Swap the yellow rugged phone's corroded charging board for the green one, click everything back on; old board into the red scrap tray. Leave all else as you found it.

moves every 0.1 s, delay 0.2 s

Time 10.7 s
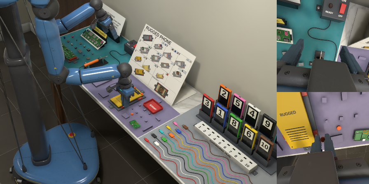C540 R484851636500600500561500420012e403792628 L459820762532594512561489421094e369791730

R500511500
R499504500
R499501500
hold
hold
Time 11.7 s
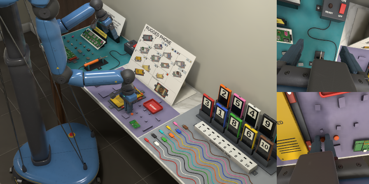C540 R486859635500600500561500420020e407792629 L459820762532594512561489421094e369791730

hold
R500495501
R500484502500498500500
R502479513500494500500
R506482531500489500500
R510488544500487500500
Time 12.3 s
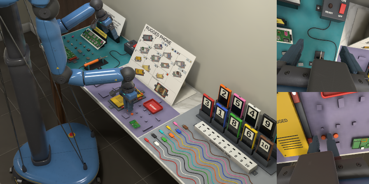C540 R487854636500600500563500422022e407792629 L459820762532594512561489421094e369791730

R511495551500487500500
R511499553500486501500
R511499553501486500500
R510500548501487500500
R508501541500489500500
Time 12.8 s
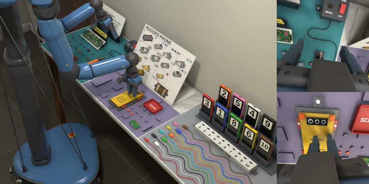C540 R492850662500600500580500440022e416791633 L459820762532594512561489421094e369791730

R506503530501492500500
R503508516501496500500
R501508505
hold
R500500500
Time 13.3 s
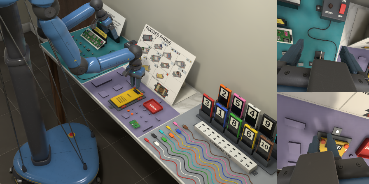C540 R496853679500600500588500453022e425788641 L459820763532594512561489421094e369791730

hold
hold
hold
R500500500500500500478
hold
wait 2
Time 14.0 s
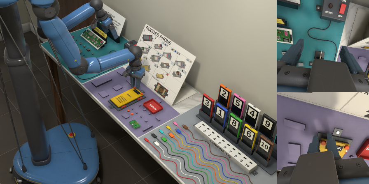C540 R496853679500600500588500453022e425788641 L459820762532594512561489421094e369791730

hold
hold
hold
R501497499
R501494499
R501489499
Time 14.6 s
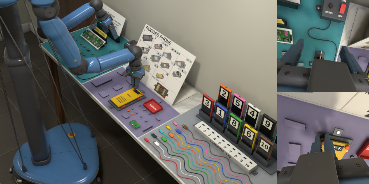C540 R495853679500600500588500453012e425788641 L459820763532594512561489421094e369791730

R502485501
R506486507500507500500
R510494513500515500500
R512502515500517500500
R512510514500517500500
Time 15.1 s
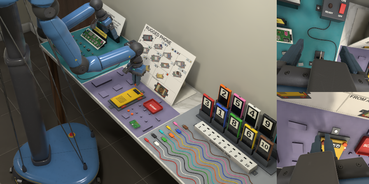C540 R497848681500600501584500446012e427787642 L458820762532594512561489421094e369791730

R508516509500518500500
R504519504500517500500
R501518501500511500500
R499514500500505499500
R500507500500502499500
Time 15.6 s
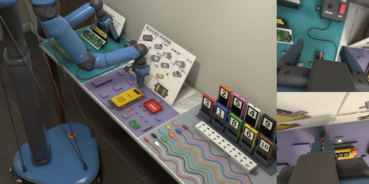C540 R502856686499600500563500422012e433784647 L459820763532594512561489421094e369791730

hold
hold
hold
R499499500500500500510
hold
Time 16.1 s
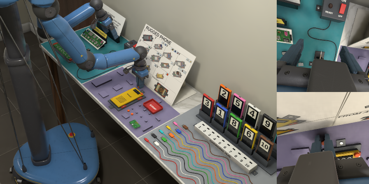C540 R502858686500600500560500420012e434784647 L459820762532594512561489421094e369791730

R500500500
hold
hold
hold
R500495500500501500500
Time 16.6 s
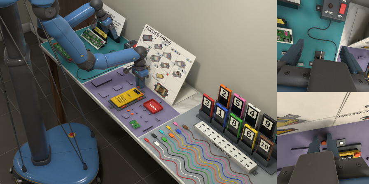C540 R502858686500600500560500420022e434784647 L459820762532594512561489421094e369791730

R500486499500504500500
R501481491500508500500
R504481480500513500500
R506487471500516500500
R508495467500517500500
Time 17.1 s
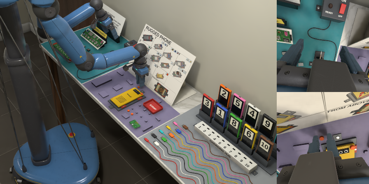C540 R502852683500600500553500415022e433785646 L459820763532594512561489421094e369791730

R508500466500517501500
R507501468500516500500
R505504476500512500500
R502508488500506500500
R501508497
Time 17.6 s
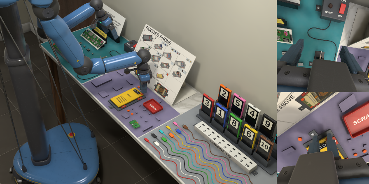C540 R506850666500600500524500403022e431786639 L459820762532594512561489421094e369791730

hold
hold
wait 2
R499500500500500500478
hold
hold
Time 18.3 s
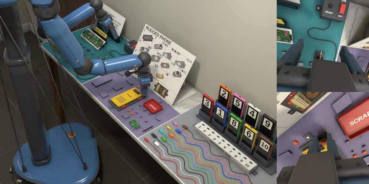C540 R507853664500600500521500402022e431786638 L459820762532594512561489421094e369791730

hold
R500499499
R500497499
R500494499
R500489500
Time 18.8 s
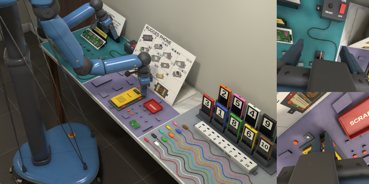C540 R507853664500600500521500402012e431786638 L459820762532594512561489421094e369791730

R502484500500499500500
R508485504500493500500
R514494508500486500500
R519503509500483500500
R518510508500482500500
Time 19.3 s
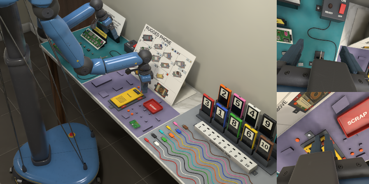C540 R508848664500600501526501403012e433786639 L458820762532594512561489421094e369791730

R511516506500482500500
R505520503500483500500
R501518501500489499500
R500513500500495499500
R500507500
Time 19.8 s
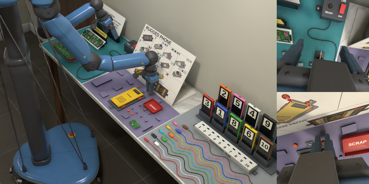C540 R516855668499600500556501417012e442781642 L459820763532594512561489421094e369791730

R500501500500499500500
R500500500
hold
R500500500500500500515
hold
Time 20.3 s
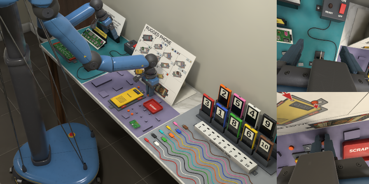C540 R516859668500600500561500420012e442781642 L459820762532594512561489421094e369791730

hold
hold
R500499500
R500497500
R500495500
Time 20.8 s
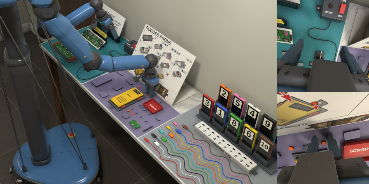C540 R516859668500600500561500420027e442781643 L459820762532594512561489421094e369791730

R500492500
R500491500
R500494500
hold
hold
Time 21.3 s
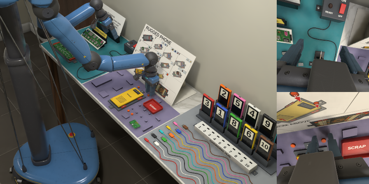C540 R516855668500600500561500420027e442781642 L459820762532594512561489421094e369791730

hold
R493491498500500500540
R484483495500500500540
R469487490500500500540
R456495486500500500540
R451499484500500500540
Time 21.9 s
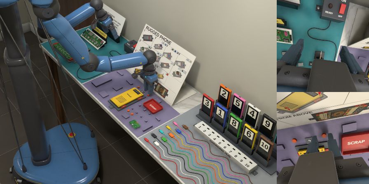C540 R513851667500600500561500420031e437784641 L459820763532594512561489421094e369791730

R453500485500500500533
R460503487
R469507490
R483510495
R494511499
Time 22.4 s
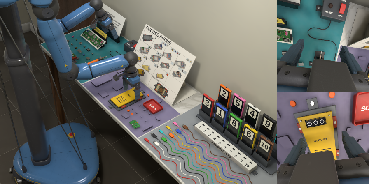C540 R488850660501600500561500420092e413791632 L458820762532594512561489421094e369791730

R499507500
hold
hold
hold
R500500500500500500460
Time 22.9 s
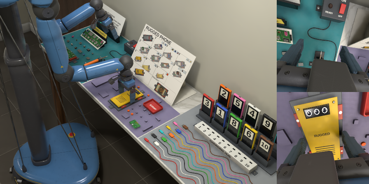C540 R484854658500600500561500420092e409792631 L459820762532594512561489421094e369791730

R500500500500500500460
R500500500500500500460
hold
R500500500500500500460
R500500500500500500490
R500499500500500500490
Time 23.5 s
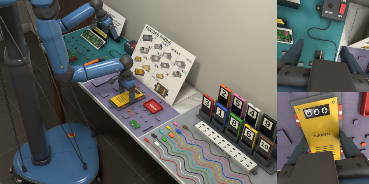C540 R484854658500600500561500420080e409792631 L459820762532594512561489421094e369791730

R500497500500500500490
R500494500
R500489500
R498484502
R486487514
R472494527
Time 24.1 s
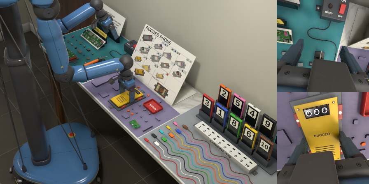C540 R484853658500600500561500420079e409792631 L459820762532594512561489421094e369791730

R465497535
R463499539
R462500540
R461500540
R461500540
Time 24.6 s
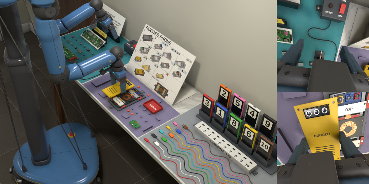C540 R470849673501600500561499420079e403792629 L459820762532594512561489421094e369791730

R462501538
R468508532
R477515525
R488517514
R496515505
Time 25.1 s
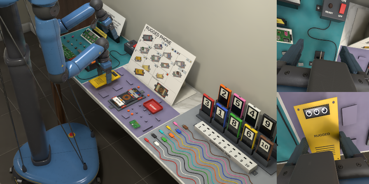C540 R450850694501600500561499420079e402792630 L459820762532594512561489421094e369791730

R499509500
hold
hold
hold
R500500500500500500510
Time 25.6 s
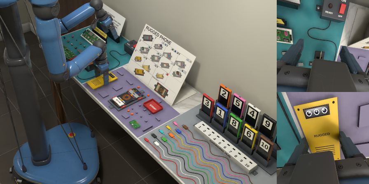C540 R447856698500600500561500420079e403792631 L459820762532594512561489421094e369791730

R500500500500500500509
hold
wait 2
R500497500
R500494500
R500492500
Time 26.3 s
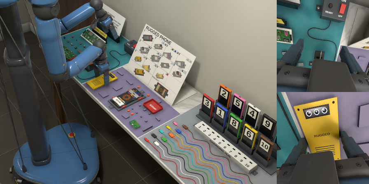C540 R447857698500600500561500420088e403792631 L459820762532594512561489421094e369791730

R500492500
R500494500
hold
hold
hold
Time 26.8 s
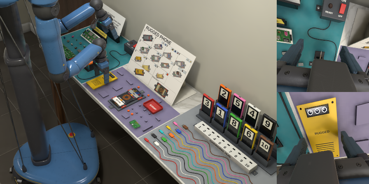C540 R447853698500600500561500420088e403792631 L459820762532594512561489421094e369791730

R508494494500500500489
R518490487
R530493480
R539497474
R543499471
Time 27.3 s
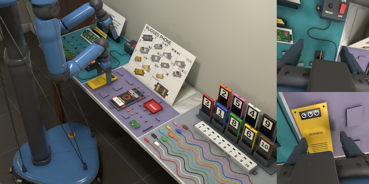C540 R452850694500600500561500421078e403792630 L459820763532594512561489421094e369791730

R544500470
R544500470
R543500471
R543500472
R540501472
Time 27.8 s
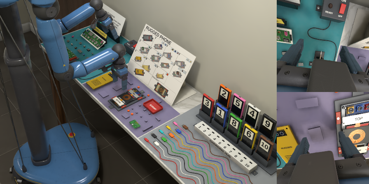C540 R476850677499600501561501420077e408792633 L459820762532594512561489421094e369791730

R532505478
R523509485
R512510492
R503510498
R500506500
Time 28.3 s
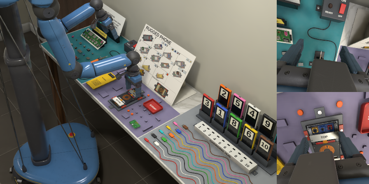C540 R493853666499600500561501420077e419790635 L459820762532594512561489421094e369791730

hold
hold
hold
R500501500500500500460
R499501500500500500460
R499501500500500500460
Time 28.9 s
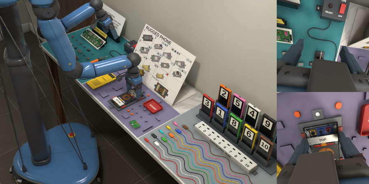C540 R493855665500600500561500420077e419790635 L459820762532594512561489421094e369791730

R500501500500501500460
R500501500500501500490
R500501500500500500490
R500500500500500500490
R500497500
R500493500
R500488500
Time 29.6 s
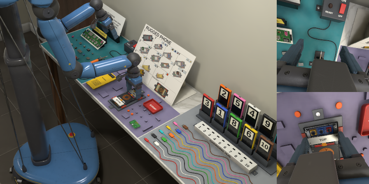C540 R493855665500600500561500420074e419790635 L459820762532594512561489421094e369791730

R497485508
R490490523
R485494536
R483498542
R482500544
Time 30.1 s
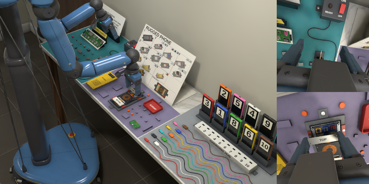C540 R491850670500600500560500420074e419790636 L458820762532594512561489421094e369791730

R482500545
R481500545
R481499545
R481500544
R482500543
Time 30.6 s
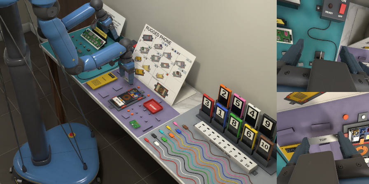C540 R482850695500600500560499420074e420789644 L459820762532594512561489421094e369791730

R485505537
R490513526
R494516515
R497514506
R499510500
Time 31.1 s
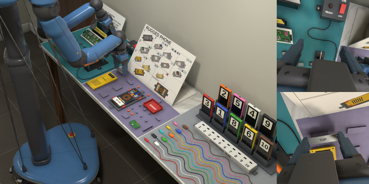C540 R473853716500600500560500420074e423785654 L459820763532594512561489421094e369791730

hold
hold
hold
R500500500500500500510
R500500500500500500503
R500494499
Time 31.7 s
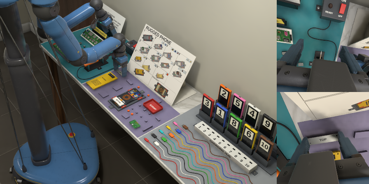C540 R472857717500600500560500420074e423785656 L459820762532594512561489421094e369791730

R500484497
R500481484
R500486464
R500492450
R500497445
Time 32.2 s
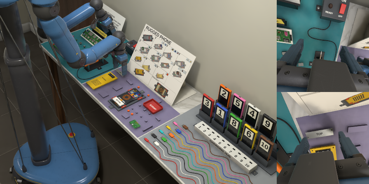C540 R472851712500600500560500420077e421786653 L459820763532594512561489421094e369791730

R500500444
R500501444
R500500445
R500500445
R500501445
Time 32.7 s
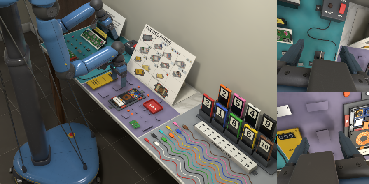C540 R472850682500600501560501420077e410791635 L459820762532594512561489421094e369791729

R501501446
R501503452
R500507462
R500510476
R500512490
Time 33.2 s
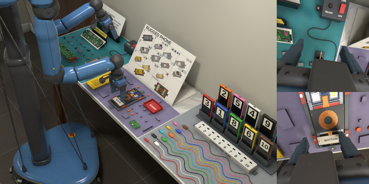C540 R472851654500600501560501420077e398792627 L459820762532594512561489421094e369791730

R501510498
hold
hold
R500502500500500500460
R500502500500500500460
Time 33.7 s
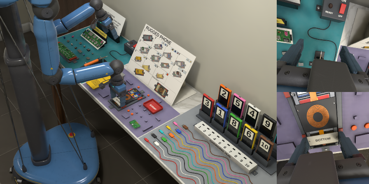C540 R472855649500600500561500420077e396792626 L458820762532594512561489421094e369791730

R500502501500500500460
hold
R500502500500500500460
R500502500500501500490
R500501500500501500490
R500499500500500500490
R500495500
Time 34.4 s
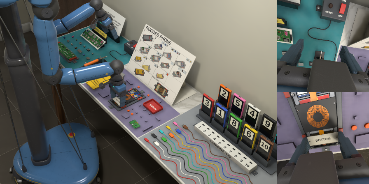C540 R472855649500600500560500420074e396792626 L458820762532594512561489421094e369791730

R500491500
R501486503
R505489518
R510494534
R513497543
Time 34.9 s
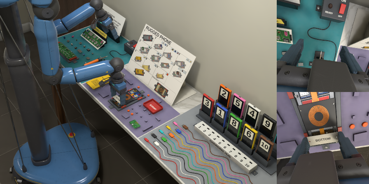C540 R473851651500600500560500420074e396792626 L459820762532594512561489421094e369791730

R515499547
R516500549
R515500549
R514499548
R514501546
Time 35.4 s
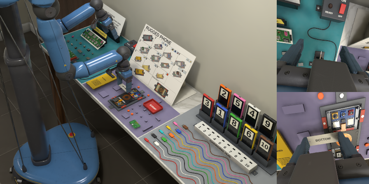C540 R481850676500600500560500420074e410791633 L459820762532594512561489421094e369791730

R511508537
R508515526
R504516513
R501513503
R500507499
